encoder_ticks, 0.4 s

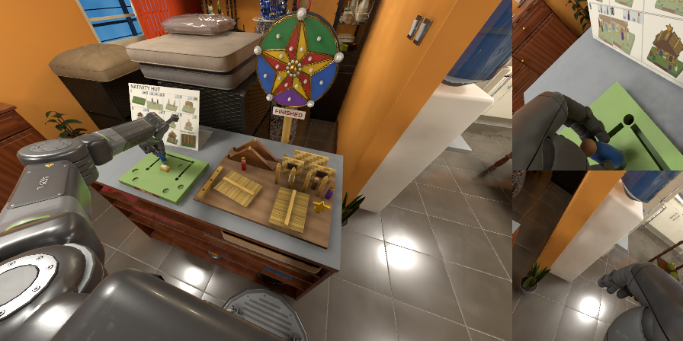R joints 7 117 24 107 -76 77 -143, 382 -396 461, 0 0 -100, 98 -17 0, 96, tips 15 -12 123, 21 106 124, 4 106 125, -13 107 122, -28 104 102. L joints 75 63 -90 56 53 -68 88, 490 664 73, 0 0 -100, -14 -99 0, 16, tips 15 -30 124, 23 -61 125, 6 -61 125, -10 -43 56, -22 -42 51. Torso joints 336. Base. Head 20 46. Camera 73 28 608, 64 24 -73, 34 -94 0
2129,3381,2318,3271,1188,2928,417,96,15,-12,123,21,106,124,4,106,125,-13,107,122,-28,104,102,2899,2765,1024,2687,2655,1272,3045,16,15,-30,124,23,-61,125,6,-61,125,-10,-43,56,-22,-42,51,336,0,0,2048,2276,2572

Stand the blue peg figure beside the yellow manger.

2129,3381,2318,3271,1188,2928,417,96,15,-12,123,21,106,124,4,106,125,-13,107,122,-28,104,102,2894,2763,1022,2693,2644,1271,3066,1,16,-44,120,22,-56,123,6,-52,121,-10,-43,56,-21,-42,51,336,0,0,2048,2275,2572
